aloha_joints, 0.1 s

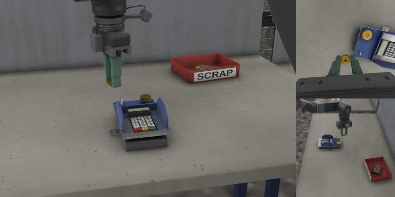R joints -12 45 59 0 76 -70, 670 68 82, 0 0 -100, -99 14 0, 25. Torso joints 384. Base. Camera -78 519 390, 74 -55 -38, -60 -80 -1
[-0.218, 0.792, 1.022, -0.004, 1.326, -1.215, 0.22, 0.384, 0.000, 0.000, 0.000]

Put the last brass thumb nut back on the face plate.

[-0.226, 0.765, 1.065, -0.004, 1.310, -1.675, 0.00, 0.384, 0.000, 0.000, 0.000]
